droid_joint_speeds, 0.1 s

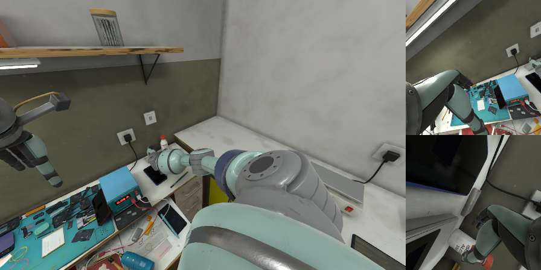R joints 47 34 -64 45 -27 -44 19, 706 -533 53, 23 -94 -24, 95 27 -17, 66, tips 15 6 125, 21 88 126, 4 86 125, -12 87 122. L joints 116 10 -95 102 -103 86 -87, 500 -71 415, 0 0 -100, -100 0 0, 96, tips 15 12 123, 21 -106 124, 4 -106 125, -13 -107 122. Torso joints 469. Camera 96 -76 653, 42 -71 -56, -85 -52 1

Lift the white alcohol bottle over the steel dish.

[-0.01, 0.15, -0.03, -0.17, -0.30, 0.53, 0.35, 0.36, 0.001, 0.018, 0.000, 0.000, -0.021, 0.000, 0.000, 0.000, 0.000, 0.000, 0.000, 0.000, 0.00, 0.01, 0.00, 0.00, 0.00, 0.00, 0.00, 0.00, 0.000, 0.000, 0.000, 0.000, 0.000, 0.000, 0.000, 0.000, 0.000, 0.000, 0.000, 0.000, 0.000]
